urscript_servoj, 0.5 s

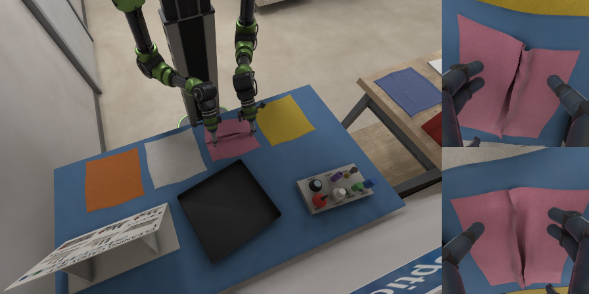R joints -28 -12 116 -23 -71 -143, 416 -87 878, 0 0 -100, -99 13 0, 80, tips 0 -49 145, 12 48 147, -12 48 147. L joints -26 -11 115 -19 -69 -151, 429 84 878, 0 0 -100, 100 2 0, 80, tips 0 50 146, 12 -47 146, -12 -47 147. Torso joints 688. Base. Camera 921 -220 1738, -45 15 -88, 37 93 -3
servoj([-0.4938, -0.2086, 2.0253, -0.4041, -1.2424, -2.5033]) # right
rq_move(93) # right
set_thumb([0.000, -0.049, 0.145]) # right
set_index([0.012, 0.048, 0.147]) # right
set_middle([-0.012, 0.048, 0.147]) # right
servoj([-0.4615, -0.1854, 2.0034, -0.3274, -1.1968, -2.6325]) # left
rq_move(93) # left
set_thumb([0.000, 0.050, 0.146]) # left
set_index([0.012, -0.047, 0.146]) # left
set_middle([-0.012, -0.047, 0.147]) # left
set_torso([0.688])
set_base([0.000, 0.000, 0.0000])

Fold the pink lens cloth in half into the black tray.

servoj([-0.5026, -0.2129, 2.0169, -0.4148, -1.2386, -2.4811]) # right
rq_move(164) # right
set_thumb([0.000, -0.032, 0.145]) # right
set_index([0.012, 0.033, 0.146]) # right
set_middle([-0.012, 0.033, 0.146]) # right
servoj([-0.4572, -0.1834, 1.9885, -0.3207, -1.1817, -2.6409]) # left
rq_move(175) # left
set_thumb([0.000, 0.028, 0.146]) # left
set_index([0.012, -0.028, 0.147]) # left
set_middle([-0.012, -0.028, 0.147]) # left
set_base([0.000, 0.000, -0.0001])
